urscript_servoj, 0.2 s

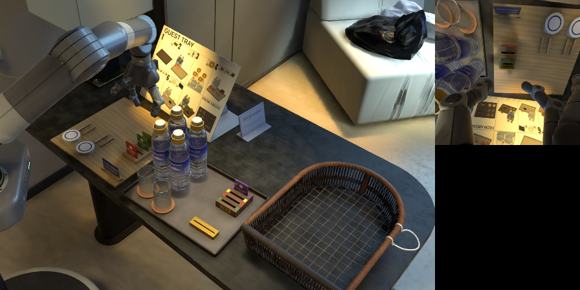R joints 2 50 62 94 -69 78 -79, 507 370 955, -1 1 -100, -63 77 1, 59, tips 0 -42 176, 30 124 157, 0 40 178, -30 125 157. Torso joints 750. Base. Camera 486 -960 1934, 15 74 -66, 98 -18 2
servoj([0.0389, 0.8808, 1.0834, 1.6430, -1.2079, 1.3547, -1.3802])
rq_move(156)
set_thumb([0.000, -0.042, 0.176])
set_index([0.030, 0.124, 0.157])
set_middle([0.000, 0.040, 0.178])
set_ring([-0.030, 0.125, 0.157])
set_torso([0.750])
set_base([0.000, 0.000, 0.0000])

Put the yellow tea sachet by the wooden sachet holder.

servoj([0.0207, 0.9436, 1.0456, 1.6721, -1.2453, 1.2651, -1.3077])
rq_move(154)
set_thumb([0.000, -0.043, 0.176])
set_index([0.030, 0.125, 0.157])
set_torso([0.748])
set_base([0.000, 0.000, 0.0001])
